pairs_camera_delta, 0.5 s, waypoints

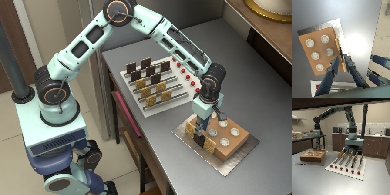R 210 117 1240, 0 65 76, -73 53 -44, 22. Base. Camera 1140, 1 -64 -77

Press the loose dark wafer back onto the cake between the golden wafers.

position x=+0 y=+14 z=+16 rotation rx=+0.0 ry=-0.1 rz=+0.1 | base forward=+0 left=+0 turn_left=+0.0
